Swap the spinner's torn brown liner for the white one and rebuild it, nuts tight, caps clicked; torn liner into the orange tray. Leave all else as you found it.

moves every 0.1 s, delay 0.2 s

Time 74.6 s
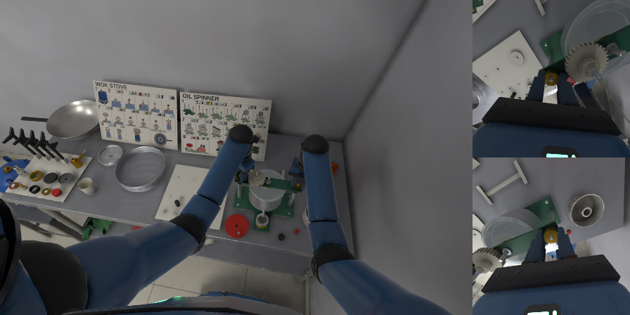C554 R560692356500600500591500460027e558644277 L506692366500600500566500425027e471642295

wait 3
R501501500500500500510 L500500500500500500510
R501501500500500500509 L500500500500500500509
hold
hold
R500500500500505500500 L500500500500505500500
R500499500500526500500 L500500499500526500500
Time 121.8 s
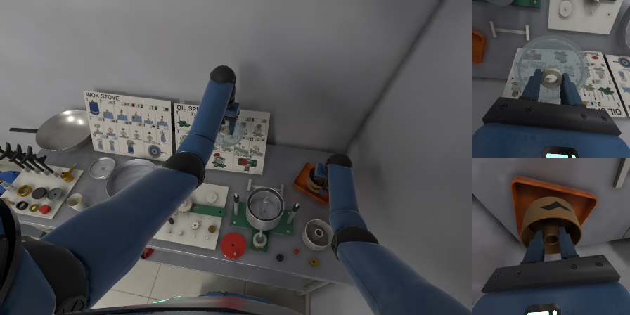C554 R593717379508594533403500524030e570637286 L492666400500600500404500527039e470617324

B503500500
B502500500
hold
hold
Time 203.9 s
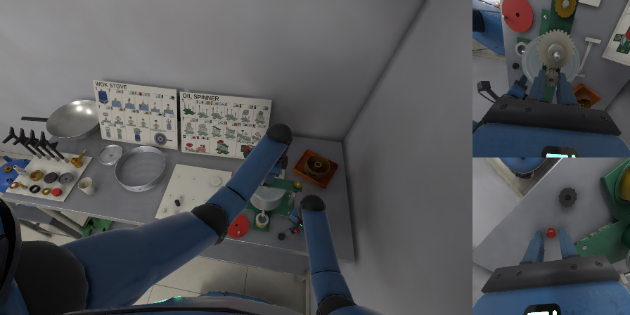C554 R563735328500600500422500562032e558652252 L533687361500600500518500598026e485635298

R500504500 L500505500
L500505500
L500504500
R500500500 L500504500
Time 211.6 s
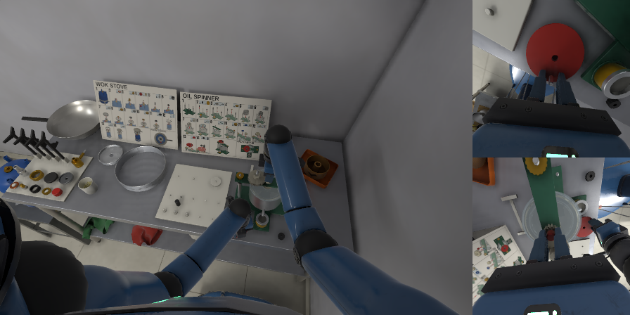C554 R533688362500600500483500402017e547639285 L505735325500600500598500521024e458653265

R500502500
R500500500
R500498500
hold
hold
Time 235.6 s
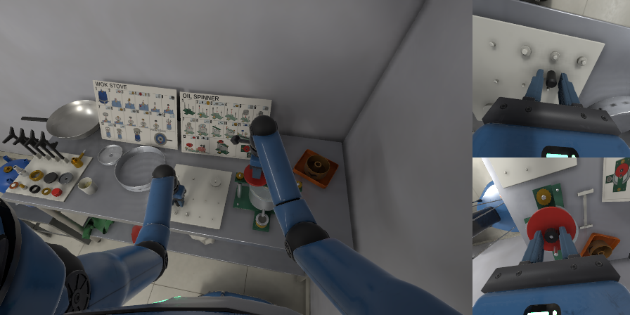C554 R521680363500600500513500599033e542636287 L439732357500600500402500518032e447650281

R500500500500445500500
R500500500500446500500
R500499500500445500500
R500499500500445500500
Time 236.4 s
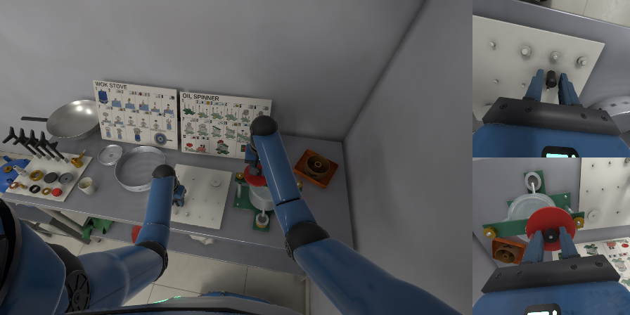C554 R521681363500600500400500501033e542636287 L439732357500600500402500518032e448650281

R500499500500445500500
R500499500500446500500
R500500500500446500500
R500500500500445500500
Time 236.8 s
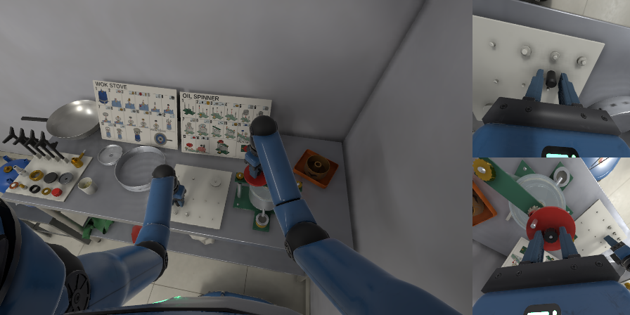C554 R521680363500600500433500426033e542636287 L439732357500600500402500518032e447650281

R500500499500445500500
R500499499500445499500
R500499500500446499500
R500500500500446500500
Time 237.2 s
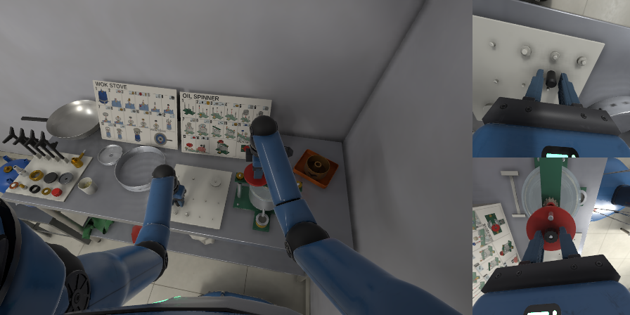C554 R521681363500600500512500401033e542636287 L439732357500600500402500518032e448650281

R501500500500445500500
R501500500500445500500
R500500500500446500500
R500499500500458500500
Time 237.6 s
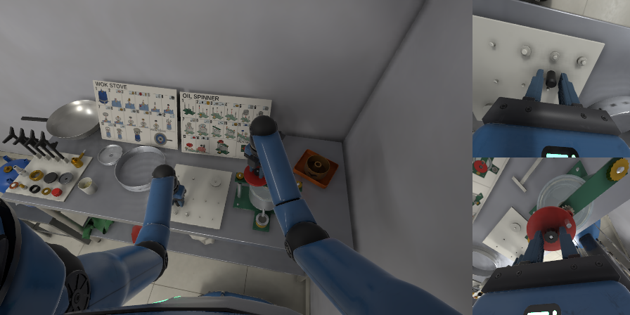C554 R521681363500600500582500443033e542636287 L439732357500600500402500518032e448650281

R500499499500480500500
hold
hold
R500500500
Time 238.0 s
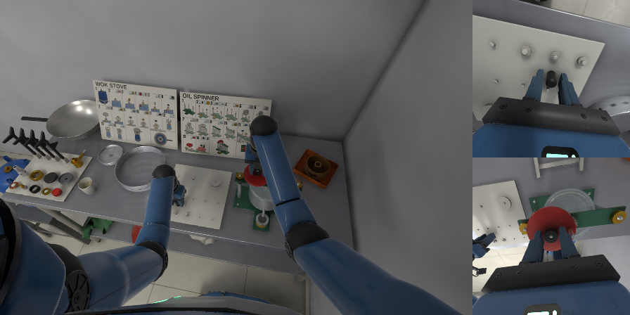C554 R521680363500600500599500488033e542636287 L439732357500600500402500518032e448650281

R500500500500500500467
hold
hold
hold
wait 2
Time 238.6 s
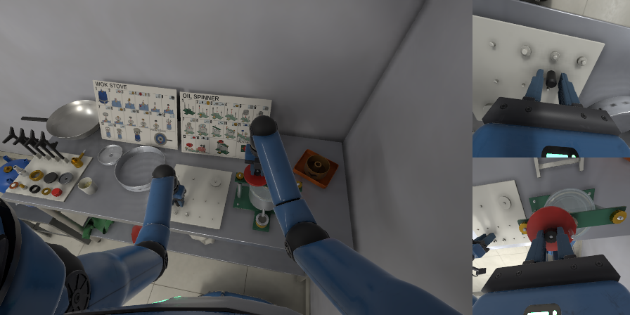C554 R521681363500600500599500488024e542636287 L439732357500600500402500518032e448650281

R500500500500513500500
R500500500500535500500
R500500500500550500500
R500500500500554500500
R500500500500555500500
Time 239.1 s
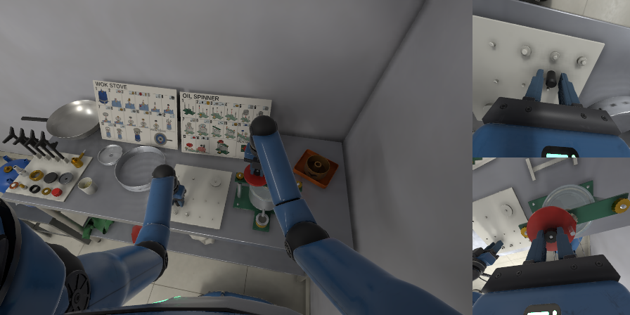C554 R521681363500600500593500463024e542636287 L439732357500600500402500518032e448650281

R500500500500555500500
R500500500500554500500
R500500500501555500500
R500500500501555500500
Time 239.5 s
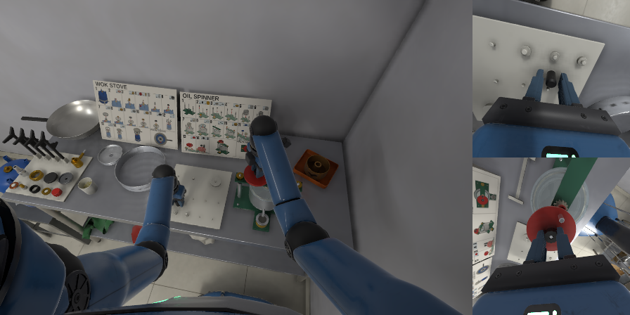C554 R521681363500600500535500406024e542636288 L439732357500600500402500518032e448650281

R500500500500554500500
R500500499500555500500
R500500499501555500500
R500500499500554500500
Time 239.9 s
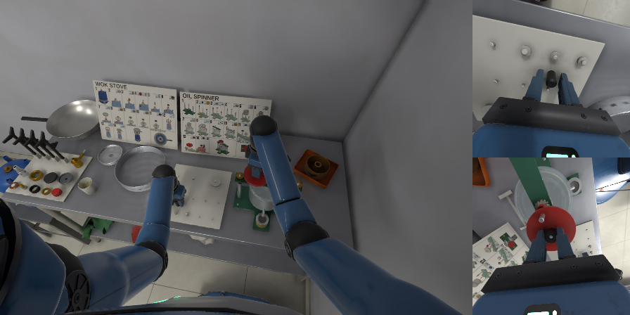C554 R521681363500600500453500412024e542636288 L439732357500600500402500518032e447650281

R500500499500555500500
R500500499501555500500
R500500499500555500500
R500500499500555500500
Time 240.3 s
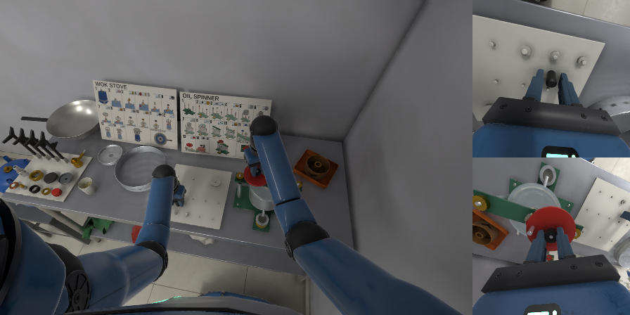C554 R521681363500600500403500477024e542636287 L439732357500600500402500518032e447650280

R500500499500554500500
R500500499500554500500
R500500499500555500500
R499500499500555500500
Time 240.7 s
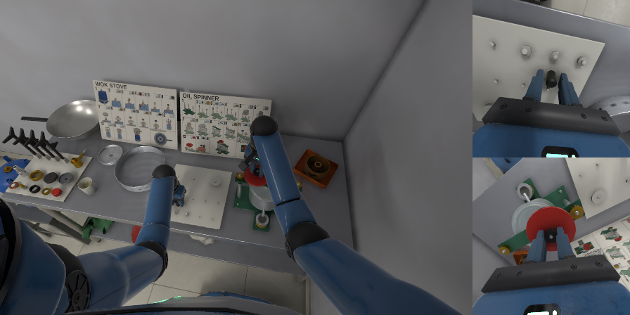C554 R521681363500600500418500557024e542636287 L439732357500600500402500518032e447650281

R499500499500554500500
R499500499500554500500
R500500499500555500500
R500500500500555500500
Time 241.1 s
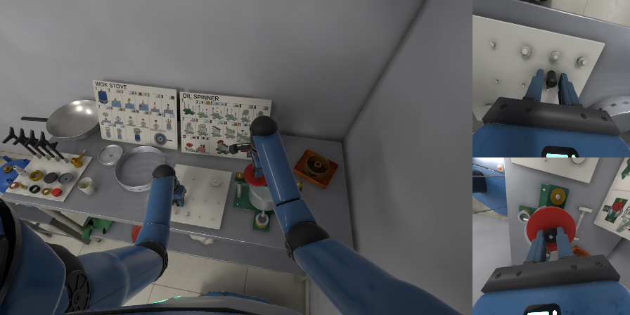C554 R521681363500600500489500599024e542636287 L439732357500600500402500518032e447650281

R499500500500555500500
R499500500500542500500
R500500500500519500500
R500500500500505500500
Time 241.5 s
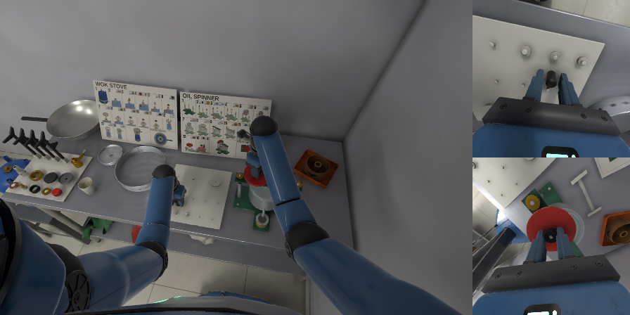C554 R521681363500600500567500574024e542636287 L439732357500600500402500518032e448650281

hold
hold
R499500500500500500510
R499500500500500500509
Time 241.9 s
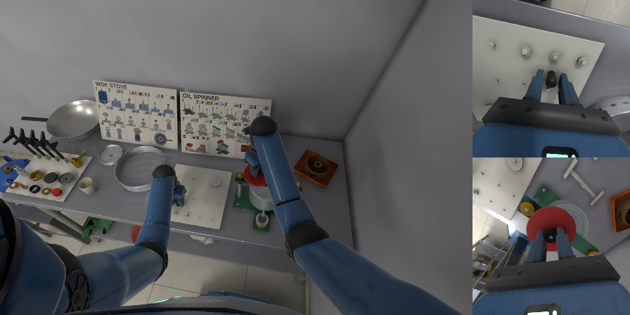C554 R521681363500600500579500561024e542636287 L439732357500600500402500518032e448650281

hold
hold
hold
hold
R501499500500487500500
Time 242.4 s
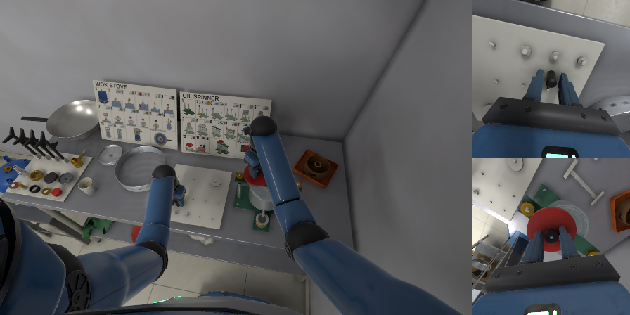C554 R521681363500600500579500561033e542636287 L439732357500600500402500518032e447650281

R501499500500465500500
R500499500500450500500
R500500499500446500500
R500500499500445500500
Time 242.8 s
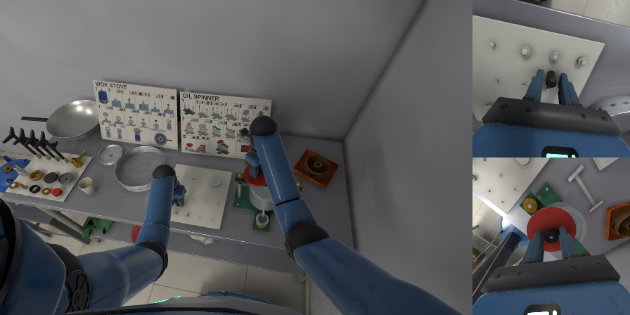C554 R521681363500600500561500579033e542636287 L439732357500600500402500518032e447650281

R500500500500445500500
R500500500500445500500
R500499500500446500500
R500499500500446500500
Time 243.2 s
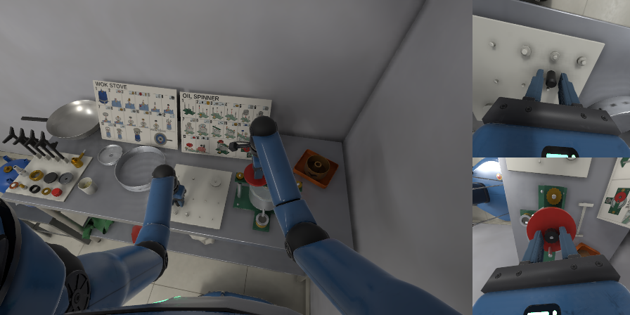C554 R521681363500600500481500598033e542636287 L439732357500600500402500518032e448650281

R500500500500445500500
R500500500500445500500
R500500499500446499500
R500500499500446499500
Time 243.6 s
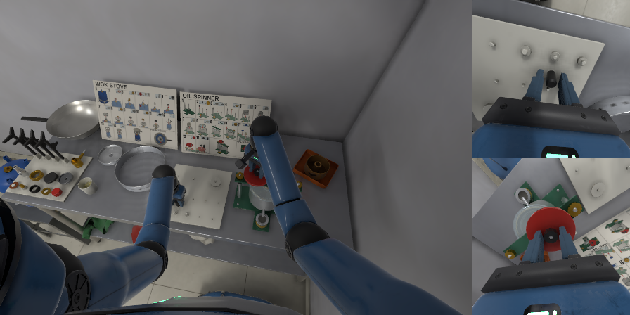C554 R521681363500600500414499551033e542636287 L439732357500600500402500518032e447650281

R500500500500445500500
R500499500500445500500
R500499500500445500500
R500500500500446500500
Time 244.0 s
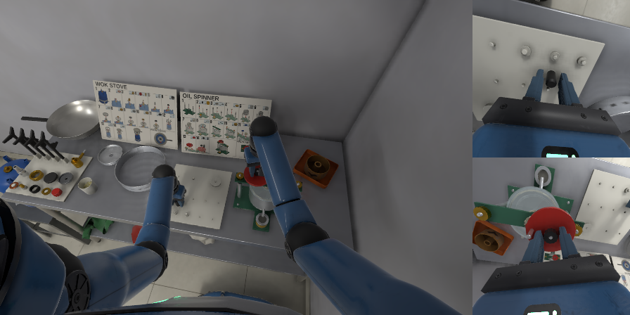C554 R521681363500600500405500469033e542636287 L439732357500600500402500518032e448650281

R500500500500446499500
R500500499500445499500
R500499499500445500500
R500499500500446500500
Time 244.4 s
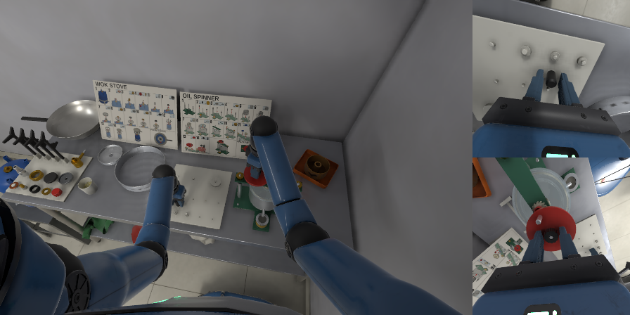C554 R521681363500600500459500409033e542636287 L439732357500600500402500518032e447650281

R500500500500446500500
R500500500500445500500
R501500500500445500500
R500500500500446500500
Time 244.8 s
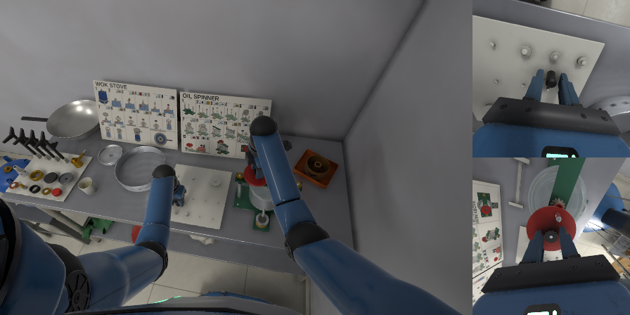C554 R521681363500600500541500409033e542636287 L439732357500600500402500518032e448650281

R500499500500446500500
R500499500500458500500
R500500499500480500500
R500500499
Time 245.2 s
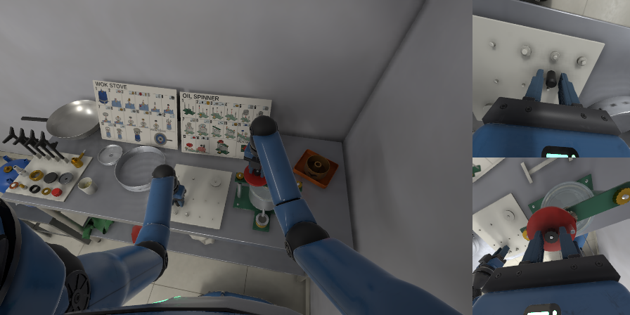C554 R521681363500600500596500471033e542636287 L439732357500600500402500518032e447650281

hold
hold
R500500500500500500467
hold
hold
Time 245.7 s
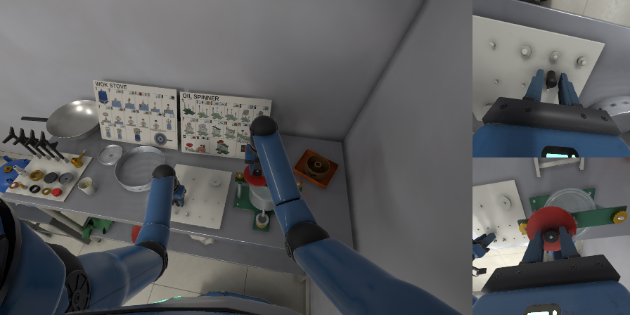C554 R521681363500600500599500488033e542636287 L439732357500600500402500518032e447650281

R500499500
hold
hold
R500499500501513500500
R500500500501535500500
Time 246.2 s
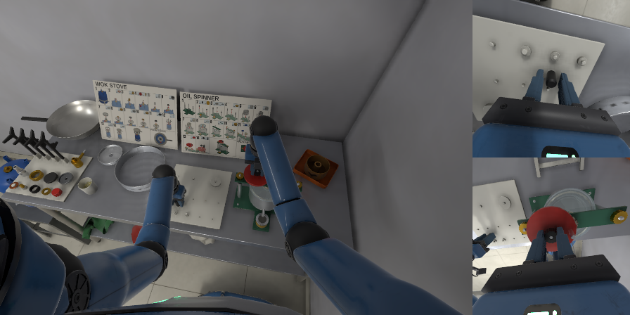C554 R521681363500600500599500488024e542636287 L439732357500600500402500518032e447650281

R500500500500550500500
R500500500500554500500
R500500500500555500500
R500500500500555500500
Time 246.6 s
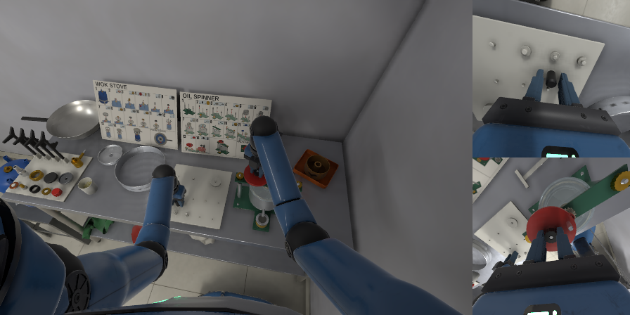C554 R521681363500600500577500436024e542636287 L439732357500600500402500518032e448650281

R500500500500554500500
R500500500500554500500
R500500500500555500500
R500500499500555500500
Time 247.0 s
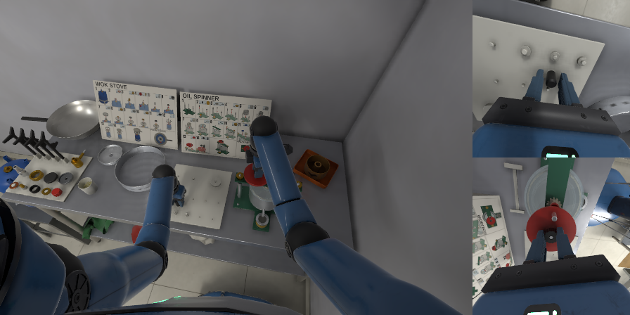C554 R521681363500600500504500400024e542636287 L439732357500600500402500518032e448650281

R500500499500555500500
R500500499500554500500
R500500499500555500500
R500500499500555500500
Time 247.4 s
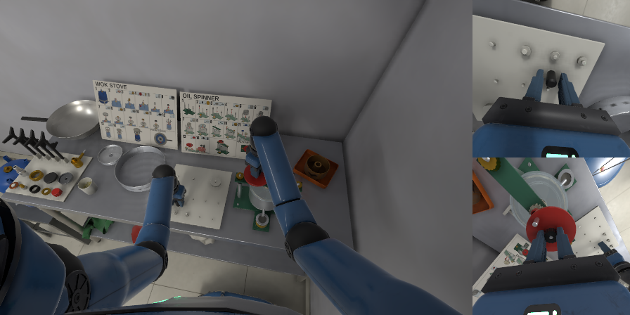C554 R521681363500600500428500431024e542636287 L439732357500600500402500518032e447650280

R500500499500554500500
R500500499500555500500
R500500499500555500500
R500500499500555500500
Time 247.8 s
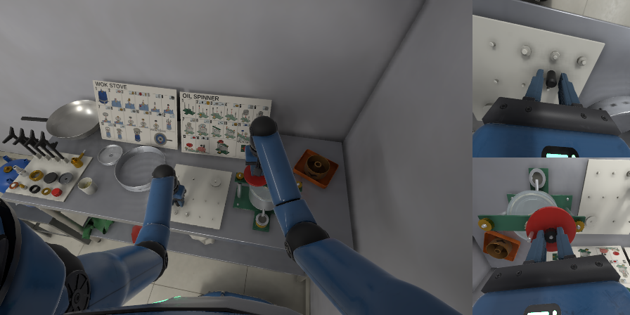C554 R521681363500600500400500508024e542636287 L439732357500600500402500518032e447650281

R500500499500555500500
R500500499500554500500
R500500499500554500500
R499500499500555500500
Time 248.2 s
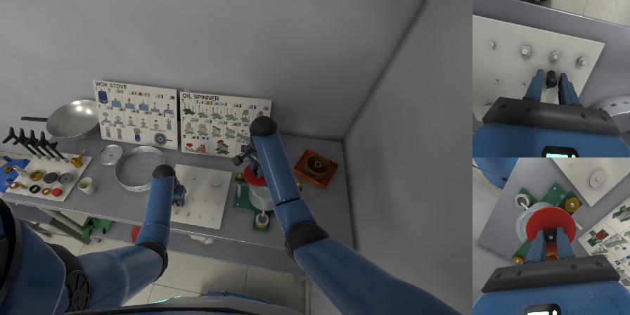C554 R521681363500600500440500580024e542636287 L439732357500600500402500518032e447650281

R499500499500555500500
R499500499500555500500
R500500500500555500500
R500500500500554500500
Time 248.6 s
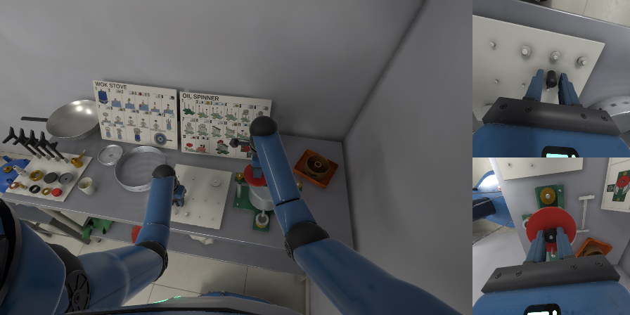C554 R521681363500600500520500598024e542636287 L439732357500600500402500518032e447650281

R500500500501542500500
R499500500501520500500
hold
hold
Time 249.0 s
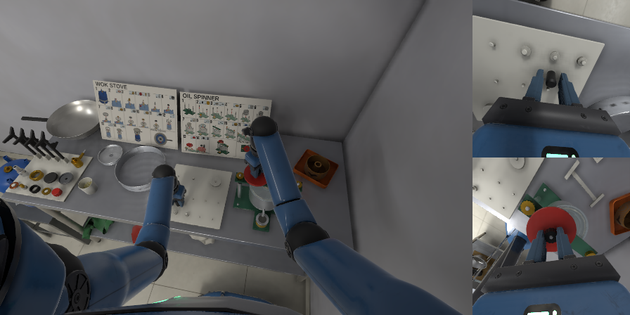C554 R521681363500600500578500562024e542636287 L439732357500600500402500518032e448650281

hold
R500500500500500500510
R500500500500500500509
hold
hold
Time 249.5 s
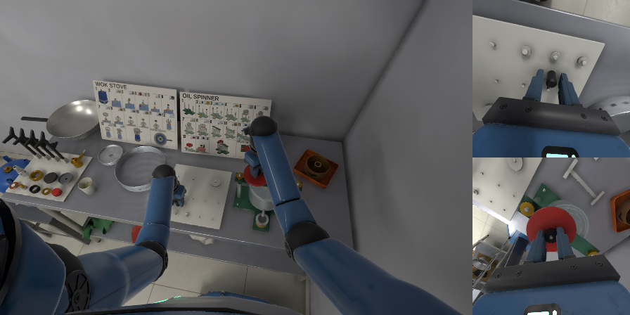C554 R521681363500600500579500561024e542636287 L439732357500600500402500518032e447650281

hold
hold
R500499500500487500500
R500499500500465500500
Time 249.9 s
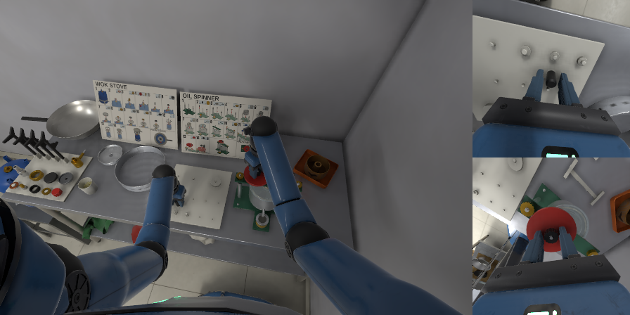C554 R521681363500600500579500561033e542636287 L439732357500600500402500518032e447650281

R500499499500450500500
R500499499500446500500
R500500500500445500500
R500500500500445500500
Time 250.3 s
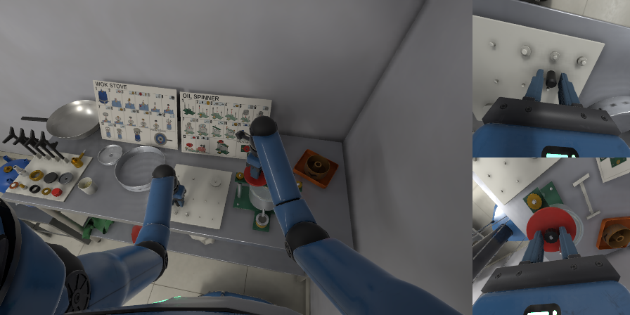C554 R521681363500600500543500590033e542636287 L439732357500600500402500518032e448650281

R500499500500445500500
R500500500500446500500
R500500500500446500500
R500500500500445500500
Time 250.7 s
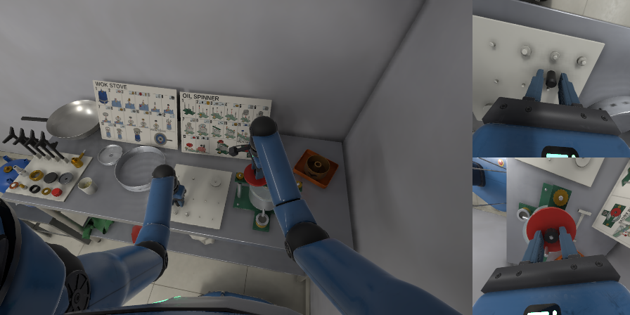C554 R521681363500600500461500592033e542636287 L439732357500600500402500518032e448650281

R500499499500445500500
R500499499500446500500
R500500500500446500500
R500500500500445499500
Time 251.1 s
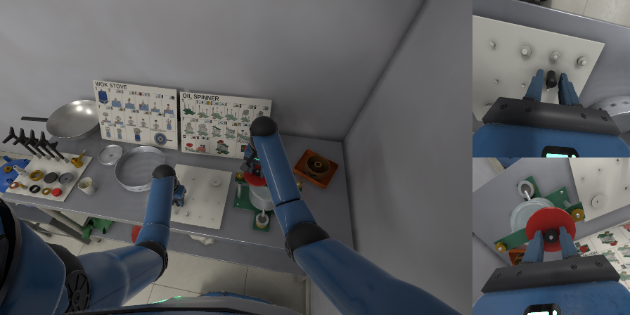C554 R521681363500600500405500532033e542636287 L439732357500600500402500518032e448650281

R500500500500445499500
R500500500500445500500
R500499500500446500500
R500499500500446500500
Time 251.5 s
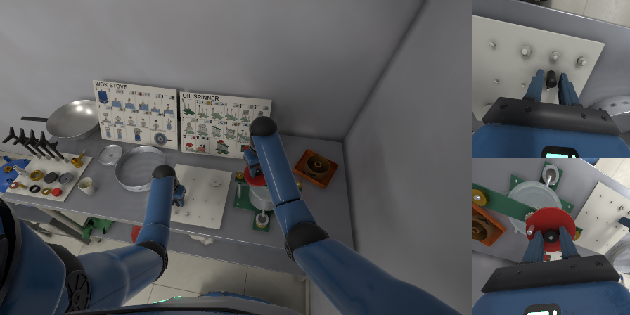C554 R521681363500600500413500450033e542636287 L439732357500600500402500518032e447650281

R500500500500445500500
R500500499500445500500
R500500499500446499500
R500500500500446499500
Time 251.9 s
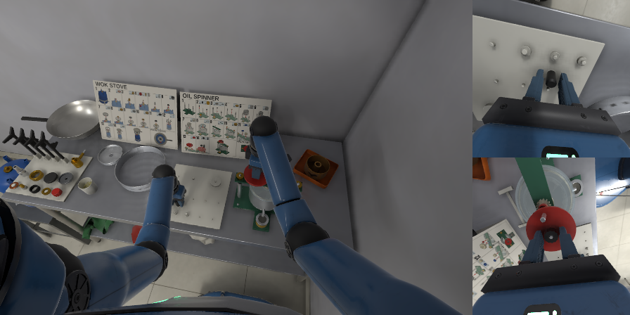C554 R521681363500600500480500402033e542636287 L439732357500600500402500518032e447650281

R500499500500445500500
R500499500500445500500
R501500500500445500500
R500500500500445500500
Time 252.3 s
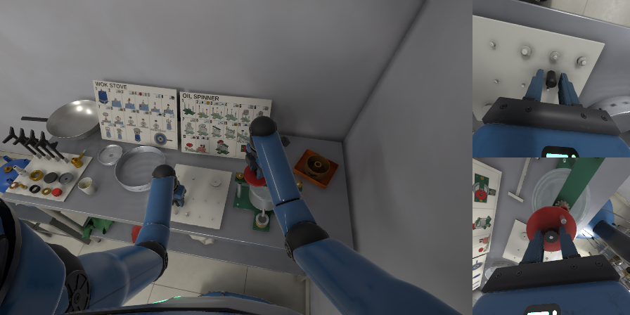C554 R521681363500600500560500420033e542636287 L439732357500600500402500518032e448650281

R500500500500458500500
R500499499500481500500
R500499499500496500500
R500500500
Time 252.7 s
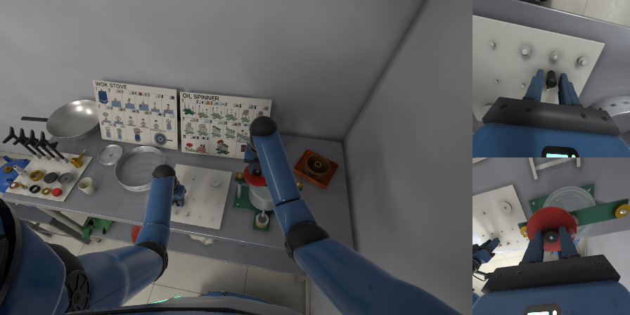C554 R521681363500600500599500484033e542636287 L439732357500600500402500518032e447650281

hold
R500500500500500500467
hold
hold
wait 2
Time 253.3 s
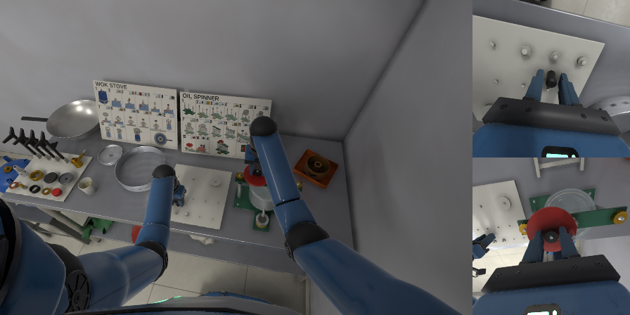C554 R521681363500600500599500488033e542636287 L439732357500600500402500518032e447650281

hold
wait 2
R500499500500513500500
R500499500500537500500
R500500500500552500500
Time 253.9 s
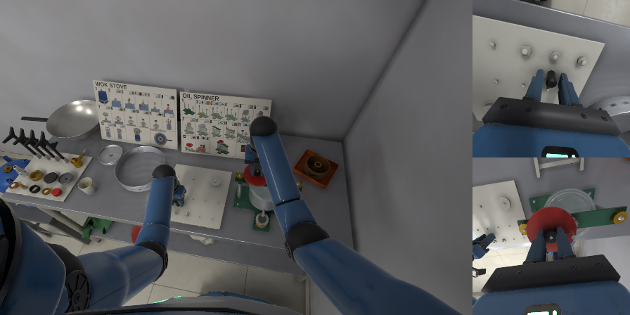C554 R521681363500600500599500488024e542636287 L439732357500600500402500518032e447650281

R500500500500556500500
R500500500500557500500
R500500500500557500500
R500499500500557500500
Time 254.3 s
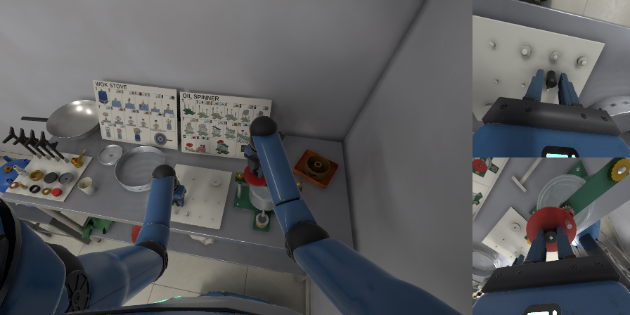C554 R521681363500600500568500427024e542636287 L439732357500600500402500518032e447650281

R500499500500557500500
R500500500501557500500
R500500499501557500500
R500500499500557500500
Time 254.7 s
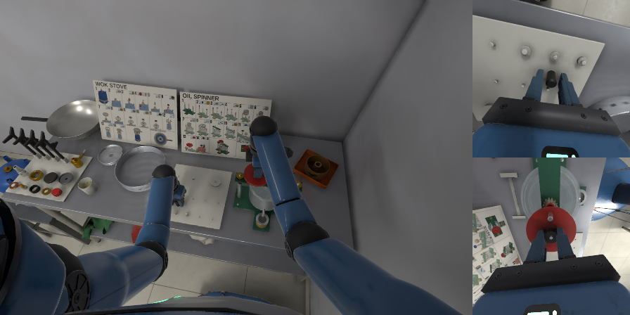C554 R521681363500600500487500401024e542636287 L439732357500600500402500518032e448650281

R500500499500557500500
R500500499500549500500
R500499499500536500500
R500499499500528500500
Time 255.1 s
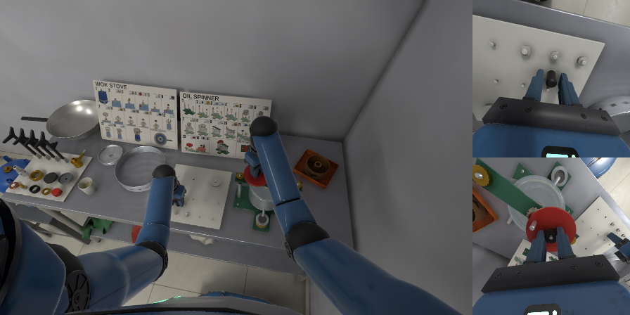C554 R521681363500600500415500447024e542636287 L439732357500600500402500518032e447650280

R500499499500525500500
R500499499500524500500
R500499499500525500500
R500499499500525500500
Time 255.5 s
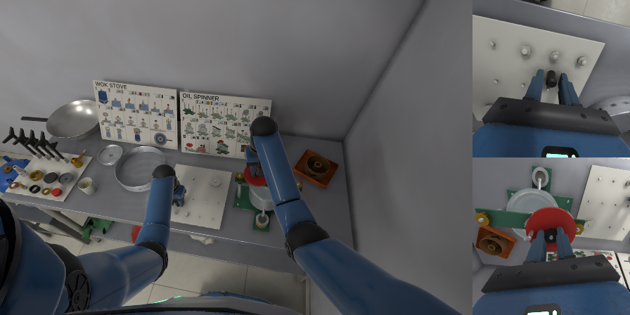C554 R521681363500600500400500492024e542636287 L439732356500600500402500518032e447650280

R500499499500525500500
R500499500500527500500
R500499500500491500500
hold
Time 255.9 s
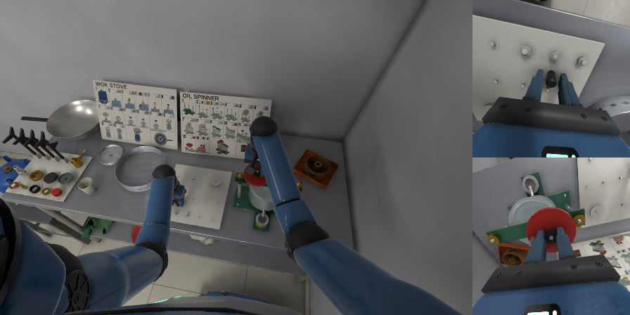C554 R521681363500600500404500527025e542636287 L439732357500600500402500518032e447650281

hold
hold
hold
R500500500500504500500
R500500500500507500500
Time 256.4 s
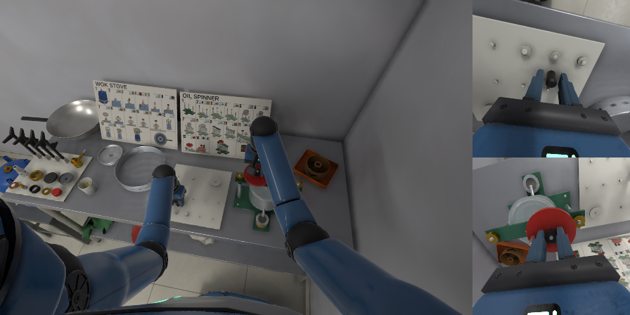C554 R521681363500600500402500520024e542636287 L439732357500600500402500518032e448650281

R500500500500507500500
hold
hold
R500500499500503500511 L500500500500500500468
